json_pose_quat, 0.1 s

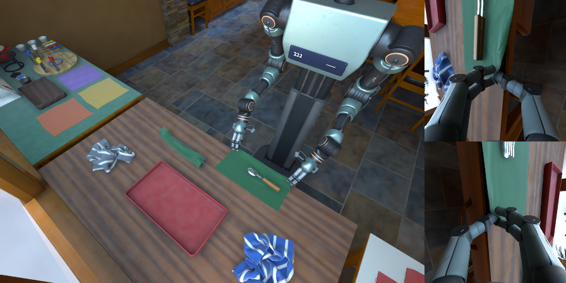R 383 -164 807, 64 24 -73, 75 -1 66, 0, tips 0 -5 143, 12 7 145, -12 7 145. L 387 157 807, 64 -25 -73, -75 1 -66, 0, tips 0 6 143, 12 -7 144, -12 -6 145. Base. Camera 998 148 1724, -49 -38 -78, -61 79 0
{"right": {"position": [0.383, -0.164, 0.807], "rotation": [0.168, 0.628, 0.685, 0.328], "gripper": 0.000, "thumb": [0.000, -0.005, 0.143], "index": [0.012, 0.007, 0.145], "middle": [-0.012, 0.007, 0.145]}, "left": {"position": [0.387, 0.157, 0.807], "rotation": [0.166, -0.622, 0.691, -0.330], "gripper": 0.000, "thumb": [0.000, 0.006, 0.143], "index": [0.012, -0.007, 0.144], "middle": [-0.012, -0.006, 0.145]}, "base": [0.000, 0.000, 0.000]}

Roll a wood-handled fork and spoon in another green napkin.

{"right": {"position": [0.388, -0.165, 0.816], "rotation": [0.129, 0.646, 0.693, 0.292], "thumb": [0.000, 0.002, 0.140], "index": [0.012, 0.000, 0.142], "middle": [-0.012, -0.001, 0.142]}, "left": {"position": [0.391, 0.157, 0.817], "rotation": [0.127, -0.639, 0.699, -0.294], "thumb": [0.000, -0.001, 0.140], "index": [0.012, -0.003, 0.142], "middle": [-0.012, -0.002, 0.142]}}
